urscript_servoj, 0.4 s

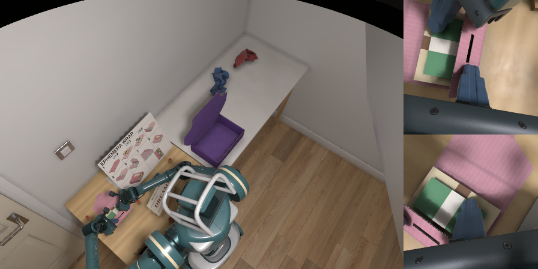R joints 57 -12 -79 65 -141 61 25, 478 222 835, 36 42 -84, 79 -62 3, 0. L joints 36 71 -50 105 -82 66 -61, 406 282 861, 6 -49 -87, -99 -12 0, 0. Torso joints 400. Base. Camera -175 247 2461, 34 -37 -86, -71 -70 2
servoj([0.9977, -0.2026, -1.3837, 1.1368, -2.4606, 1.0617, 0.4300]) # right
rq_move(255) # right
servoj([0.6221, 1.2318, -0.8720, 1.8344, -1.4396, 1.1521, -1.0611]) # left
rq_move(255) # left
set_torso([0.400])
set_base([0.000, 0.000, 0.0000])

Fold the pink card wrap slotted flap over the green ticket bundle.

servoj([0.9911, -0.2099, -1.3900, 1.1094, -2.4534, 1.0567, 0.4190]) # right
servoj([0.6476, 1.1578, -0.8808, 1.7315, -1.4596, 1.1784, -1.1016]) # left
rq_move(253) # left
